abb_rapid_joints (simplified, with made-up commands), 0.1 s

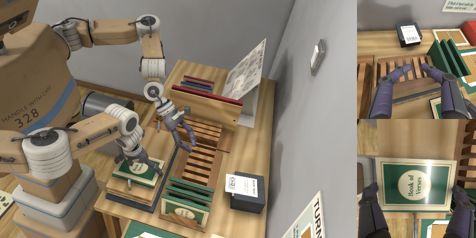R joints 93 -11 -100 64 -69 8 164, 405 45 97, 1 21 -98, 100 3 2, 126, tips 0 -86 139, 0 84 141. L joints 98 30 -105 102 -47 -33 -121, 563 146 180, 69 -22 -69, -14 -98 17, 19, tips 0 18 146, 0 -18 147. Torso joints 508. Base. Camera 680 -473 914, -19 69 -69, 94 32 6
T_ROB_R: MoveAbsJ [92.6,-10.6,-99.9,63.6,-69.3,8.2,164.0], v10, fine, tool0;
T_ROB_R: g_MoveTo 126.1;
T_ROB_R: Set_thumb [0.0,-86.0,138.8];
T_ROB_R: Set_index [0.0,83.6,140.6];
T_ROB_L: MoveAbsJ [97.8,30.1,-104.5,101.6,-47.0,-32.9,-121.4], v10, fine, tool0;
T_ROB_L: g_MoveTo 19.5;
T_ROB_L: Set_thumb [0.0,18.2,146.2];
T_ROB_L: Set_index [0.0,-17.9,146.6];
Set_torso [507.7];
Set_base [0.0,0.0,0.0];

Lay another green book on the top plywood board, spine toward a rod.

T_ROB_R: MoveAbsJ [92.0,-10.7,-100.3,63.2,-68.8,7.9,163.5], v30, fine, tool0;
T_ROB_R: Set_thumb [0.0,-70.3,145.6];
T_ROB_R: Set_index [0.0,61.5,148.6];
T_ROB_L: g_MoveTo 19.6;
T_ROB_L: Set_thumb [0.0,18.2,145.9];
T_ROB_L: Set_index [0.0,-18.2,146.9];
